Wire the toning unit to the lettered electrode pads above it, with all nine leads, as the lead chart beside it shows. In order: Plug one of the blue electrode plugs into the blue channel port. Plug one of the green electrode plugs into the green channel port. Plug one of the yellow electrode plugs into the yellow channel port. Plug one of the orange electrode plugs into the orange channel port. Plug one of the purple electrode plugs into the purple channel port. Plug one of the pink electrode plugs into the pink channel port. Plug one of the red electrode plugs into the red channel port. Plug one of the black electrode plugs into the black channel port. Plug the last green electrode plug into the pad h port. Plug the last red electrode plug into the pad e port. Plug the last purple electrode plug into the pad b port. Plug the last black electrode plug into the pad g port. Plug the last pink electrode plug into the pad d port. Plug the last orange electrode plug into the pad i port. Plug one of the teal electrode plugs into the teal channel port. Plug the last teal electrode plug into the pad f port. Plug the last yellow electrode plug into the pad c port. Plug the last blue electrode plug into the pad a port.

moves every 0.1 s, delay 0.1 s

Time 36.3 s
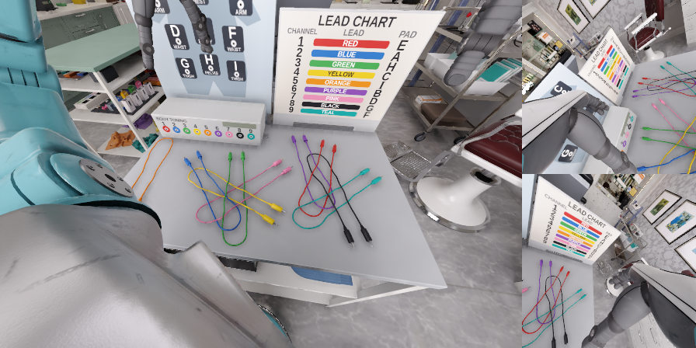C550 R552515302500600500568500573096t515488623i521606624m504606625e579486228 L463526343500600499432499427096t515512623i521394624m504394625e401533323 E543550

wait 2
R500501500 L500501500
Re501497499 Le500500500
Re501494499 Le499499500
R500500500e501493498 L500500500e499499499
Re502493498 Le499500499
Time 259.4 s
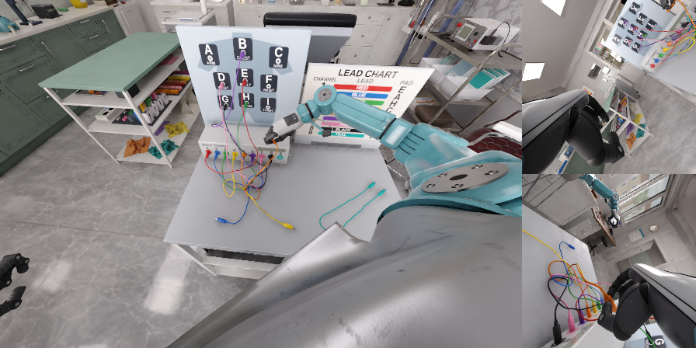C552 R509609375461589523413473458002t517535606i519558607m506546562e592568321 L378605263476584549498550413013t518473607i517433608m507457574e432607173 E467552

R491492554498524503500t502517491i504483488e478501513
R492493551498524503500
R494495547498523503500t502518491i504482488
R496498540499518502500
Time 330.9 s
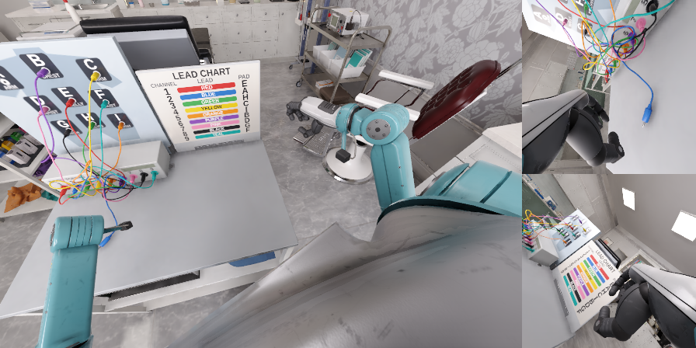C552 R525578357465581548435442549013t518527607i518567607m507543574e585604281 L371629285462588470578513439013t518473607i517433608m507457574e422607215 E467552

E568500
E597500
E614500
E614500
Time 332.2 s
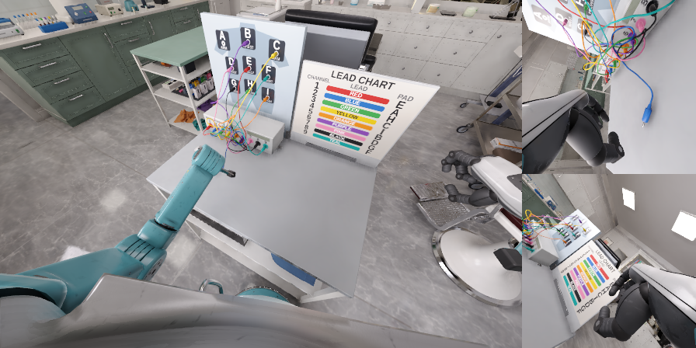C552 R602578308506581559484442580013t518527607i518567607m507543574e596604212 L440629357452588503517513402013t518473607i517433608m507457574e431607271 E509552

L514512519491480502500e532479543
L515517521490479502500
L512520516492483501500
L507514508496490500500
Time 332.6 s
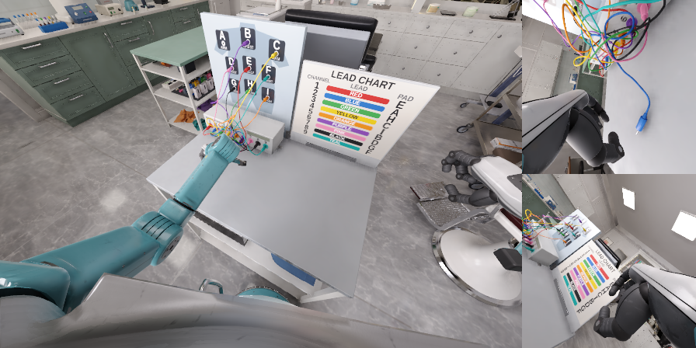C552 R602578308506581559484442580013t518527607i518567607m507543574e595604212 L444634363452586483538503408013t518473607i517433608m507457574e442600284 E509552

hold
L500501500500500500500
hold
hold
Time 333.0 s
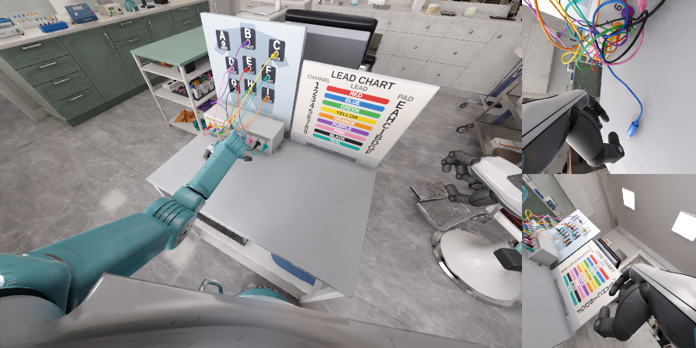C552 R602578308506581559484442580013t518527607i518567607m507543574e596604212 L446638364453585475547500412013t518473607i517433608m507457574e448596289 E509552

L499513499500502500500
L498526497500504500500
L498529497500504500500
L500524499
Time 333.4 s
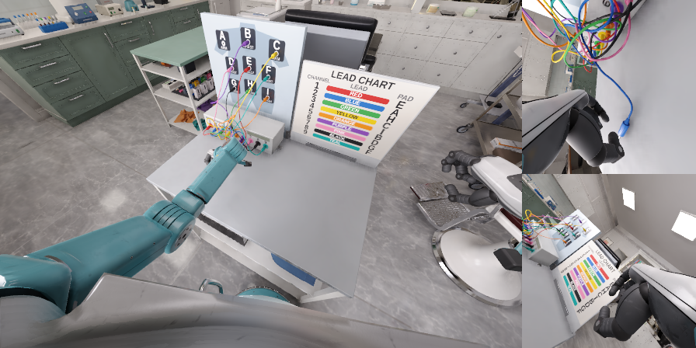C552 R602578308506581559484442580013t518527607i518567607m507543574e596604212 L446645364452585477543500410013t518473607i517433608m507457574e447597288 E509552

L501517501
L501510501
L500505500
hold
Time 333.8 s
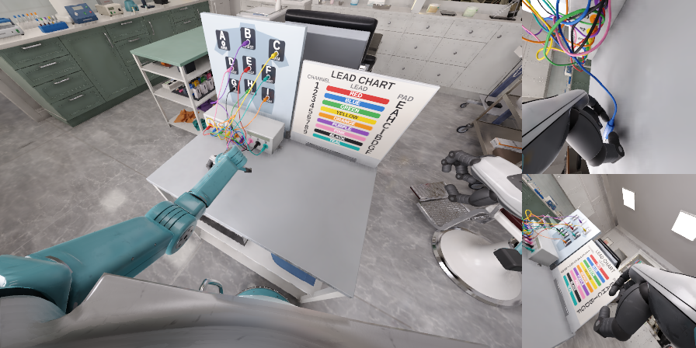C552 R602578308506581559484442580013t518527607i518567607m507543574e596604212 L446651364452585477543500410013t518473607i517433608m507457574e448597287 E509552

hold
Lt500501500
Lt500498500i500503500
Lt500496500i501505500
hold
Lt500497500i500505500
Lt500498500i500505500
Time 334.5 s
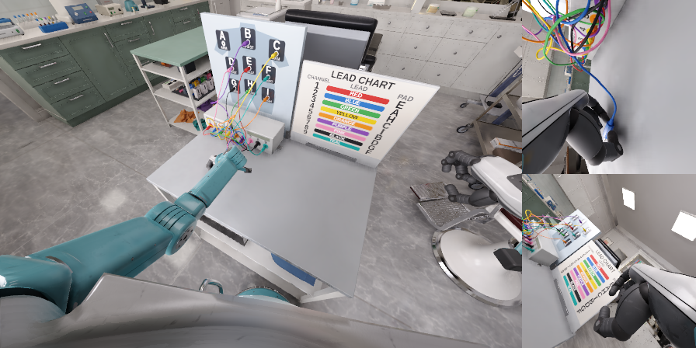C552 R602578308506581559484442580013t518527607i518567607m507543574e596604212 L446651364452585478543500410008t517469606i518437608m507457574e448597287 E509552

Lt500498500i500505500
Lt500498500i500505500
Lt500499499i500502499
Lt501491495i502509495m500500498
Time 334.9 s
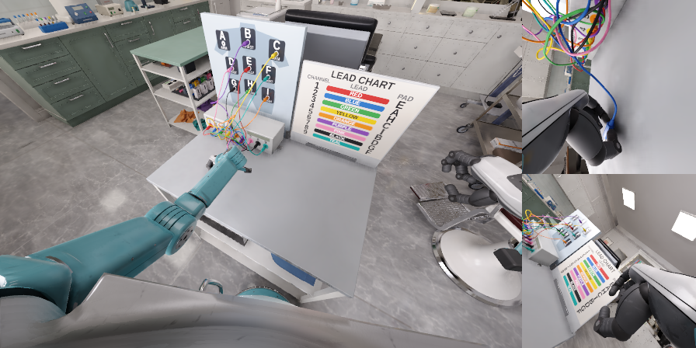C552 R602578308506581559484442580013t518527607i518567607m507543574e596604212 L446651364452585478543500410003t517467607i518441608m507457574e448597287 E509552

Lt502484491i503514490m500500497
Li503515490m500500497
Lt502484491m500500497
Lt503483490i503516489m500500497
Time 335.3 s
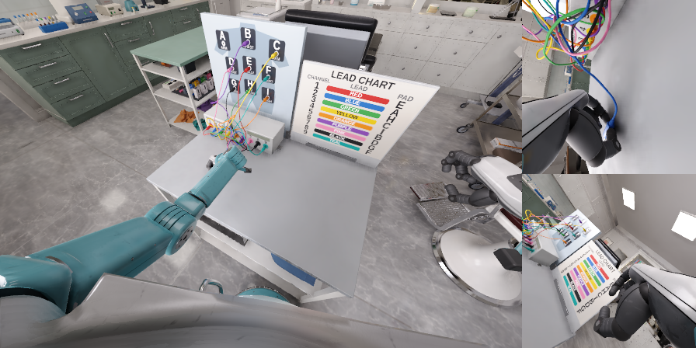C552 R602578308506581559484442580013t518527607i518567607m507543574e596604212 L446651364452585478543500410002t517466606i519442607m507457571e448597287 E509552

Lt503481490i503518489m500500497
Lm500500497
hold
L499495499t502481489m500500497
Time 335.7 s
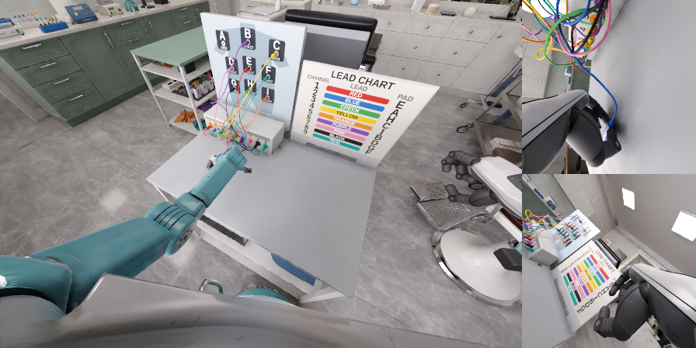C552 R602578308506581559484442580013t518527607i518567607m507543574e596604212 L446651364452585478543500409002t518466606i518442608m507457567e448597287 E509552

L498481498
L496465495500502500500t502484490i503516490m500500497
L492454489500508500500t502488493i503512493m500499498
L488449484500514499500t502487493i503513492
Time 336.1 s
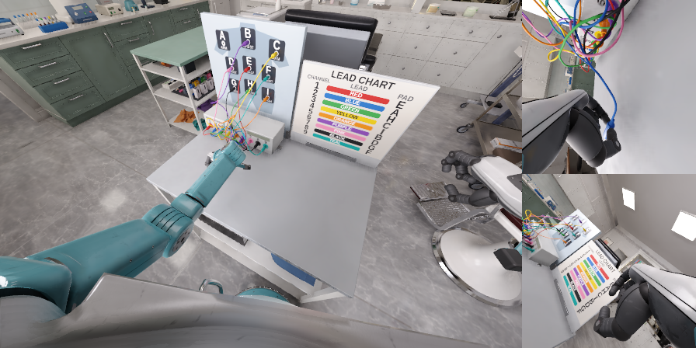C552 R602578308505581559484442580013t518527607i518567607m507543574e596604212 L445643363452585478541500409002t518466606i518442608m507457564e445599286 E509552

L485447482500520499500t502485492i500515490m500498499e460509484
L484446482500524499500t503484491i499516489
L485445483499526498500t503482490i504518488
L487444488499528498500
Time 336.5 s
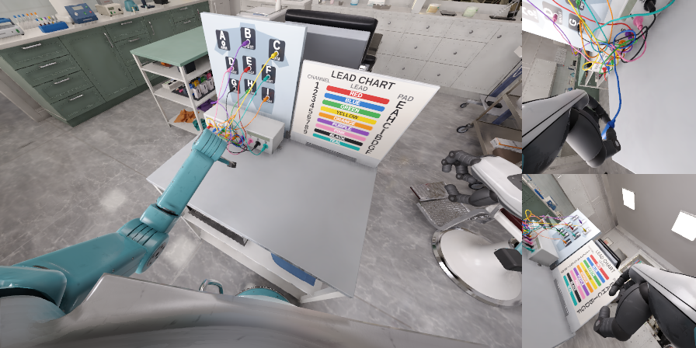C552 R602578308505581559484442580013t518527607i518567607m507543574e596604212 L439620356450586493514501401002t517466606i519443608m507455562e430603278 E509552

L489445495499529499500
L492448502499530499500
L496452508499530498500
L499459512499528498500
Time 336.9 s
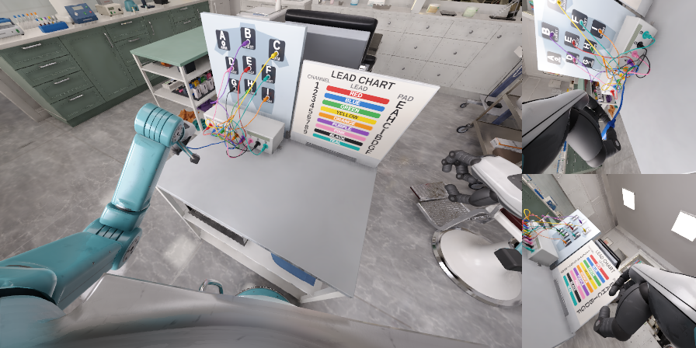C552 R602578308505581559484442580013t518527607i518567607m507543574e596604212 L435597354454587514471500404002t518466606i518443608m507454562e417598280 E509552

L501467513499524498500
L501476511499518498500
L500487507499509499500
Lt503483490i504517488
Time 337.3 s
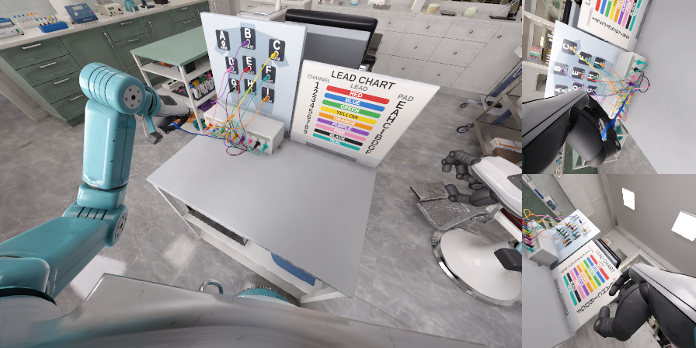C552 R602578308506581559484442580013t518527607i518567607m507543574e596604212 L436583360464589528439500421002t518466606i518443608m507454562e412590287 E509552

Lt502487493i503514491
Lt501491496i502510494m500500499
Lt501493497i502508495 B500502499
B500506496
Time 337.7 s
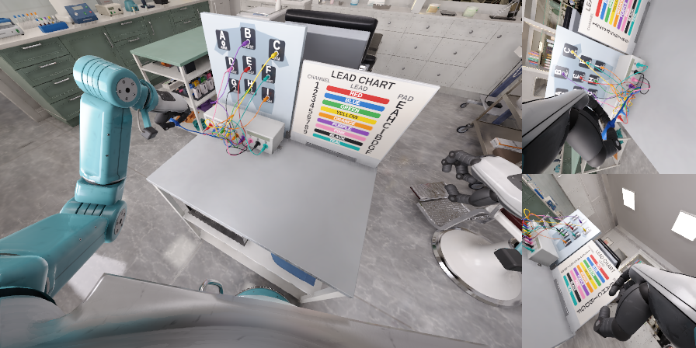C552 R602578308506581559484442580013t518527607i518567607m507543574e596604212 L436582360465589528438500422002t518466606i518443608m507454562e412589288 E509552

Lm500500501 B500513490
B500521483
B499529477
B499535472
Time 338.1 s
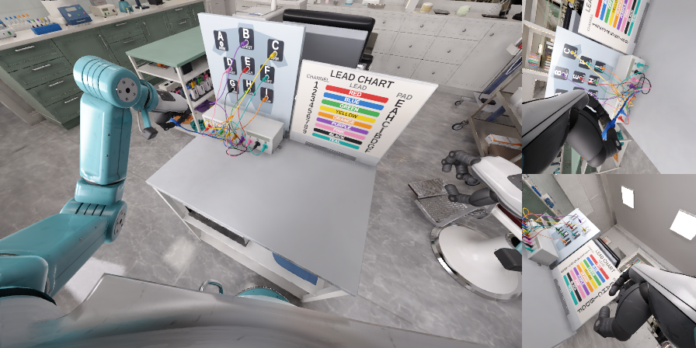C552 R602578308505581559484442580013t518527607i518567607m507543574e595604212 L435582360464589528438500422002t518466606i519443608m507454562e411589288 E509552

B500542466
L500500500 B500548461
B500553458
B500557454
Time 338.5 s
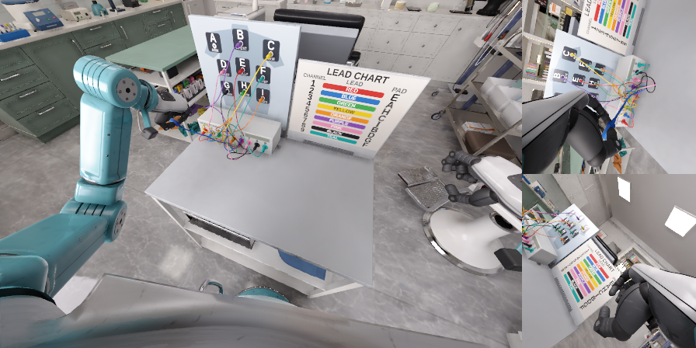C552 R602578308505581559484442580013t518527607i518567607m507543574e595604212 L436582360464589528438500422002t518466606i519443608m507454563e411589288 E509552

B501561451
B501565448
B501567446
B501568445
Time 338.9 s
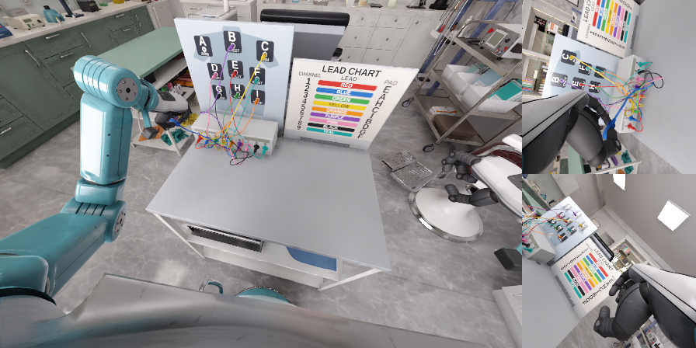C552 R602578308505580559484442580013t518527607i518567607m507543574e595604212 L436582360464589528438500422002t518466606i519443608m507454563e411589288 E509552

B501569444
B501569444
B501568446
B501566448
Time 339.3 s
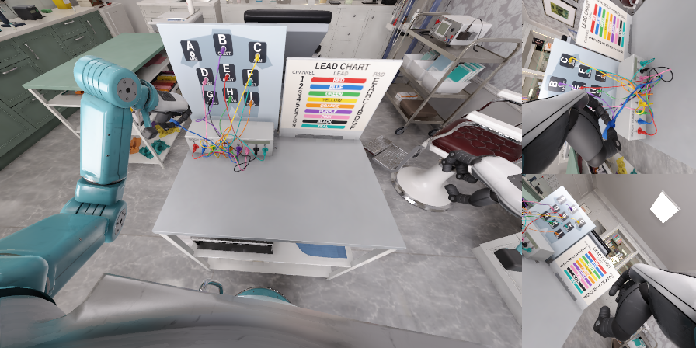C552 R602578308505580559484442580013t518527607i518567607m507543574e596604212 L436582360464589528438500422002t518466606i519443608m507454563e412589289 E509552

B501563449
B501559452
B500555455
B500550459
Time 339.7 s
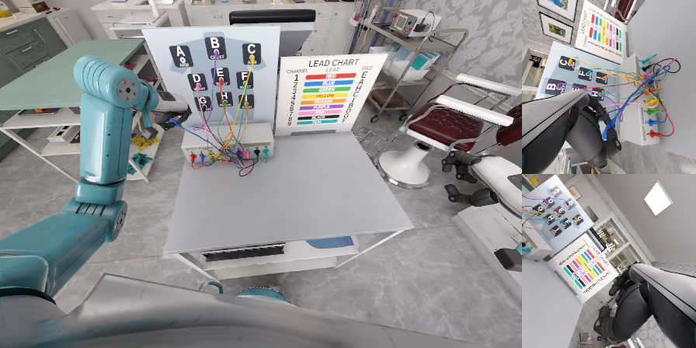C552 R602578308506580559484442580013t518527607i518567607m507543574e596604212 L436582360465589528438500422003t518466606i519443608m507454563e412589289 E509552

B500544464
B500538470
B499532475
B499525480
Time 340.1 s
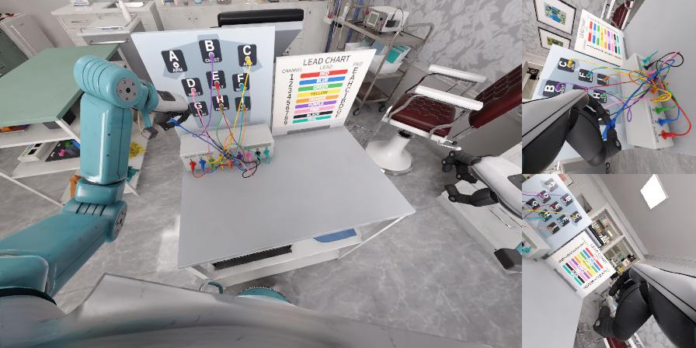C552 R602578308506581559484442580013t518527607i518567607m507543574e596604212 L436582360465589528438500422003t518466606i519443608m507454563e412589288 E509552

B499517486
L501500500 B500509492
hold
hold
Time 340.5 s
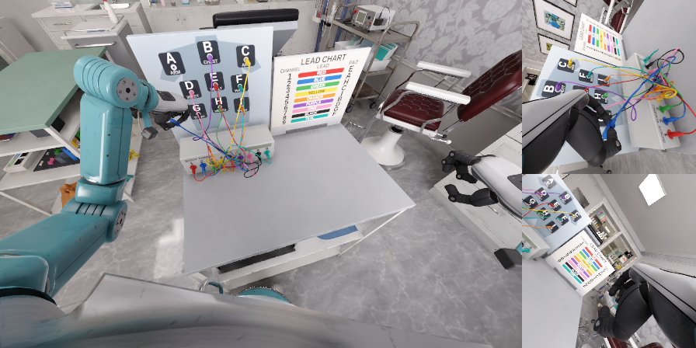C552 R602578308506581559484442580013t518527607i518567607m507543574e596604212 L436582360465589528438500422003t518466606i519443608m507454563e412589288 E509552

hold
hold
hold
hold
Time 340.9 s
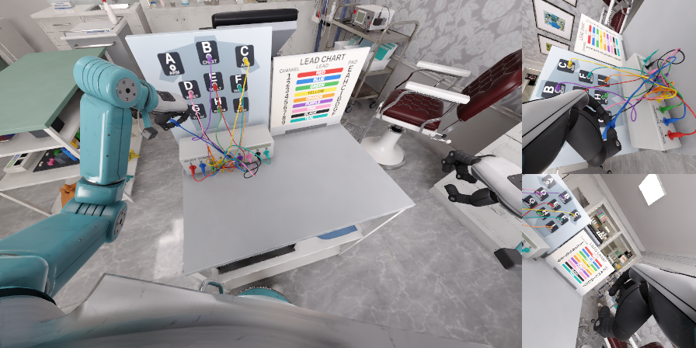C552 R602578308506581559484442580013t518527607i518567607m507543574e596604212 L436582360465589528438500422003t518466606i519443608m507454563e412589288 E509552

L499489512499510500500
L498477526498520499500
L496468537498524498500t501491496i501510493
L495465543499524498500t501489495i501512492
